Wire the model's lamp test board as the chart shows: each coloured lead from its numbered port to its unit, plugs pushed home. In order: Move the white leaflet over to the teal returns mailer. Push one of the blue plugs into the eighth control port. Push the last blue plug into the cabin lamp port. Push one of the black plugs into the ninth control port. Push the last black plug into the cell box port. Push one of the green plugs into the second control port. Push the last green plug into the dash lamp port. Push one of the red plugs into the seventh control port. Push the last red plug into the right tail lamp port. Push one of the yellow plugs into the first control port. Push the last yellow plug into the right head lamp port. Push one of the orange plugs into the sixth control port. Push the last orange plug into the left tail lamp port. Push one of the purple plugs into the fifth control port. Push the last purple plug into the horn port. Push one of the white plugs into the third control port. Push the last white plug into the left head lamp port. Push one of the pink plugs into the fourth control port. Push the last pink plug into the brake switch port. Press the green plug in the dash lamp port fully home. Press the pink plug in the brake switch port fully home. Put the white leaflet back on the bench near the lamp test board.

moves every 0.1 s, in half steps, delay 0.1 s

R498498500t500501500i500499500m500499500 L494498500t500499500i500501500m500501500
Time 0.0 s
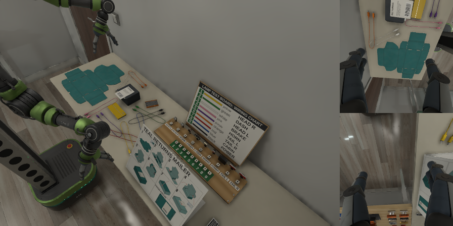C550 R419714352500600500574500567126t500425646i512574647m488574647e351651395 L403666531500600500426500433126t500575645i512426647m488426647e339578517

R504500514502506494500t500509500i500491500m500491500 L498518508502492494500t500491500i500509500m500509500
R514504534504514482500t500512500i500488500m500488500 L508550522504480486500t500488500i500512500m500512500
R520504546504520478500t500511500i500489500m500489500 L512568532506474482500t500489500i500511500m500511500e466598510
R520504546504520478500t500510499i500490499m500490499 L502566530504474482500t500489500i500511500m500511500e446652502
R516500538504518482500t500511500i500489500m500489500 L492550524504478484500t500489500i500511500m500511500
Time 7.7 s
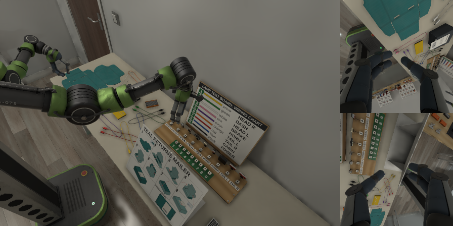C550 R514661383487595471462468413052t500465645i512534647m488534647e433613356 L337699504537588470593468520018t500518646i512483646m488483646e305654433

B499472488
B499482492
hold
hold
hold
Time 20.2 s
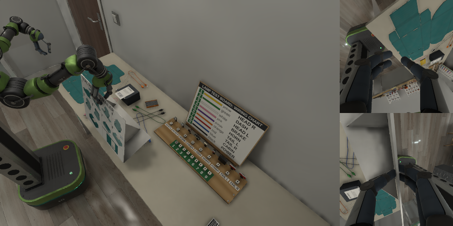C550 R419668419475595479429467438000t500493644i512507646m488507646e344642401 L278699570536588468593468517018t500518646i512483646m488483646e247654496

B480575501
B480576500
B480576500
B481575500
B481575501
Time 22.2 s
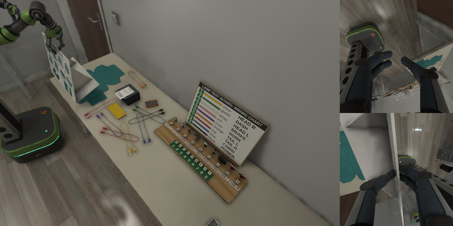C550 R327668522475595479429467438000t500493644i512507646m488507646e251642505 L186699673536588468593468517018t500518646i512483646m488483646e154654600

B492531500
B493526500
B494521500
B496517500
B497513500
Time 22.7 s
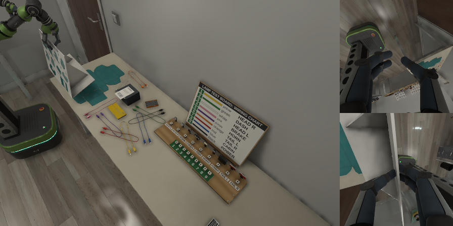C550 R317668533475595479429467438000t500493644i512507646m488507646e241642516 L176699684536588468593468517018t500518646i512483646m488483646e144654612

B498508500
Rt500514494i500484492m500485493
hold
hold
hold
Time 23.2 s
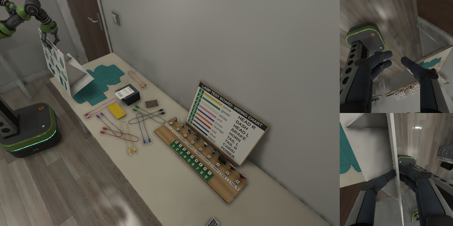C550 R316668535475595479429467438000t500492644i512507646m488507646e238642519 L175699686536588468593468517018t500518646i512483646m488483646e141654615

hold
hold
hold
R492496506
R490500510
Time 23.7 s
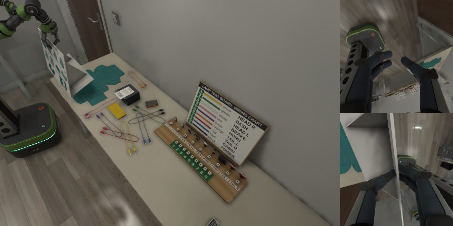C550 R316668535475595479429468438000t500492645i512507646m488507646e238642519 L175699686536588468593468517018t500518646i512483646m488483646e141654615

R490520508500498498500
R494542506
R496558502
R496566500500500500500
R498568498
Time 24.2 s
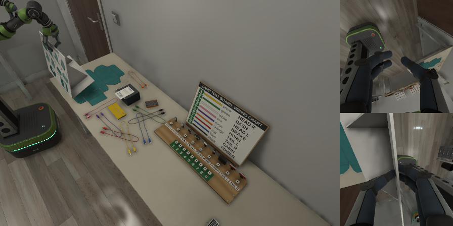C550 R315674536476595479429468437000t500492645i512507646m488507646e236643519 L175699686536588468593468517018t500518646i512483646m488483646e141654615

R498568498
R498560498
R500548500
R510532510
R522520520
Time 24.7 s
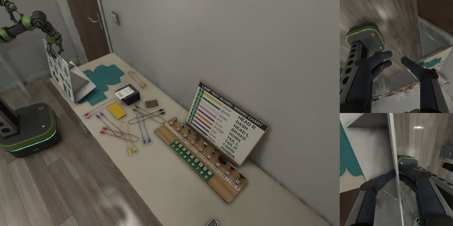C550 R315687536476595478429467437000t500492645i512507646m488507646e233645519 L175699686536588468593468517018t500518646i512483646m488483646e141654615

R532514530
R536514532
R536516534
R536516532
R536520534
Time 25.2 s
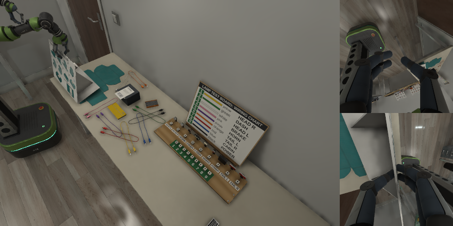C550 R321690542476595478429467437000t500492645i512507646m488507646e238642521 L175699686536588468593468517018t500518646i512483646m488483646e141654615

R536524532
R536526532
R534526530
R524520522
hold
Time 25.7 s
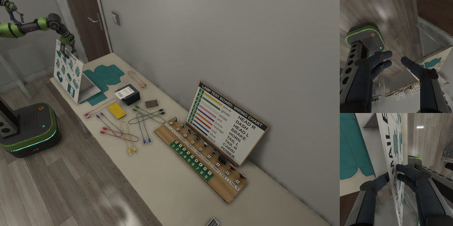C550 R329695549476594478429467437000t500492645i512506646m488507646e246636525 L175699686536588468593468517018t500518646i512483646m488483646e141654615

hold
hold
Rt500516492i500486493
hold
R498504498t500512494i500489495m500489495
Rt500504498i500496498m500496498
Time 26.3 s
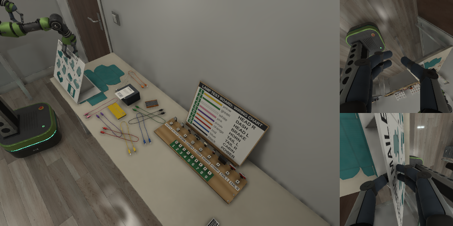C550 R330696550476595478429468437000t500492645i512507646m488507646e248634526 L175699686536588468593468517018t500518646i512483646m488483646e141654615

Rt500499500i500501500m500501500
Rt500498500i500502500m500502500
Rt500496500i500503500m500503500
Rt500496500i500503500m500503500
Rt500488500i500513500m500512500
Rt500483501i500519500m500519500
Rt500486500i500516500m500515500
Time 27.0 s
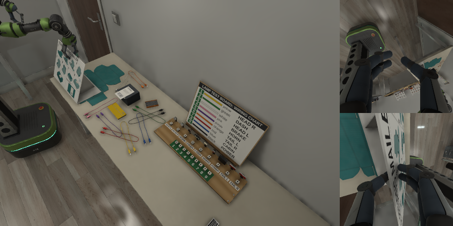C550 R330696550476595478429468437010t500485645i512513646m488513647e248635526 L175699686536588468593468517018t500518646i512483646m488483646e141655615

Ri500509500
hold
hold
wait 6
R500494500
R504478504
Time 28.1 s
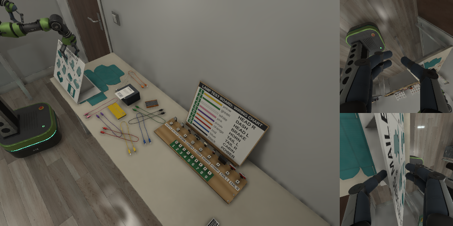C550 R330696550476595479429468437039t500471645i512528647m488528647e248635526 L175699686536588468593468517018t500518646i512483646m488483646e141654615

R508460508
R512444512
R514438512
R516434512
R516434512
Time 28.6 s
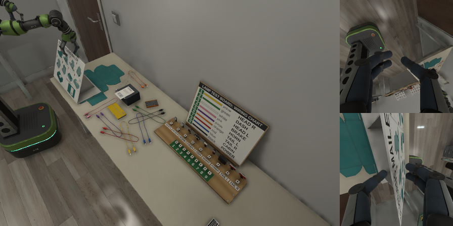C550 R332689551476595479429468437039t500471645i512528647m488528647e249633527 L175699686536588468593468517018t500518646i512483646m488483646e141654615

R514434512
R514436512
R508454508
hold
hold
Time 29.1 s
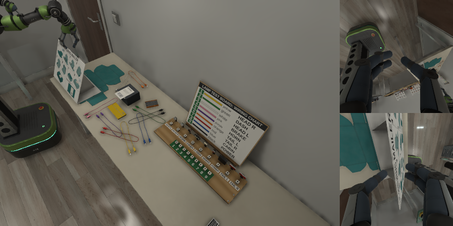C550 R335677554476595479429468437039t500471645i512528647m488528647e253629529 L175699686536588468593468517018t500518646i512483646m488483646e141654615

hold
hold
R518500458500502490500t500504500i500496500m500496500 L494496506504500496500
R536502418500506480500t500508500i500493500m500493500 L490492512508500492500
R548504380498508470500t500507499i500494499m500494499 L488488518512500488500
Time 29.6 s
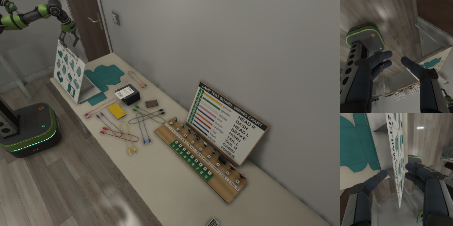C550 R336676552478595479428469438036t500473645i512526647m488526647e254629529 L175699686536588469593467517018t500518646i512483646m488483646e141654615

R548506366498506466500t500502500i500498500m500497500 L488486518512500488500
R544512360496504464500t500504500i500495500m500495500 L488484520510500488500
R538518360494502462500 L488484522510500488500
R528528362492498458500m500496500 L490484522508500490500
R520540366488494456500t500508497i500494498m500494498 L492482524506500490500
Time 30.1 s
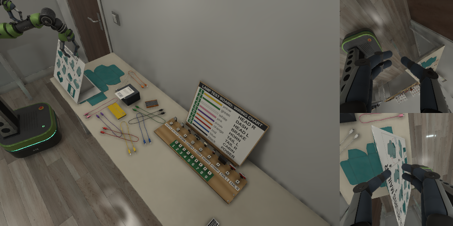C550 R346679526499597478421486441021t500481645i512519646m488519647e249635518 L173697691543587475590459514018t500518646i512483646m488483646e141654616

R506556378486488456500t500517493i500487495m500487495 L498482522500498492500
R496570392484484456500t500503499i500498499m500497499 L500482520
R482584410482480456500t500494503i500503502m500504502 L506486518492496498500
R470596424478478456500m500507503 L510488518490494502500
R454608438476480458500i500504502 L514490518488492506500
